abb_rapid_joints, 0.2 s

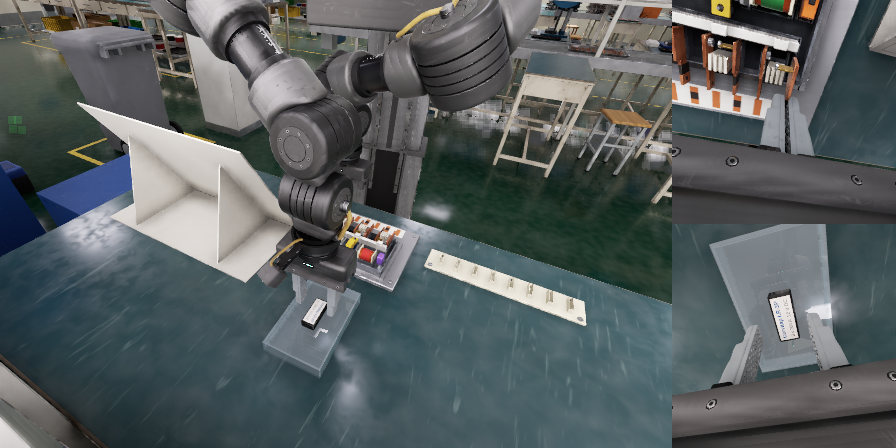R joints 77 -6 -126 65 -54 2 -6, 515 -22 65, 0 0 -100, -15 -99 0, 46. L joints 64 -18 -121 98 -71 -27 17, 236 -57 61, 0 0 -100, -20 -98 0, 2. Torso joints 920. Base. Camera 837 92 502, -75 -20 -62, -29 96 3
T_ROB_R: MoveAbsJ [77.4,-6.3,-125.7,64.7,-53.9,1.9,-5.5], vmax, fine, tool0;
T_ROB_R: g_MoveTo 46.4;
T_ROB_L: MoveAbsJ [64.4,-18.4,-121.2,98.2,-71.2,-27.0,17.1], vmax, fine, tool0;
T_ROB_L: g_MoveTo 1.8;
Set_torso [920.2];
Set_base [0.0,0.0,0.0];

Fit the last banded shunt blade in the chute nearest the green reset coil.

T_ROB_R: MoveAbsJ [77.4,-6.3,-125.7,64.8,-53.9,1.9,-5.5], vmax, fine, tool0;
T_ROB_L: MoveAbsJ [63.0,-18.2,-122.3,96.1,-69.6,-27.8,14.9], vmax, fine, tool0;
T_ROB_L: g_MoveTo 0.0;
Set_base [0.1,0.0,0.0];
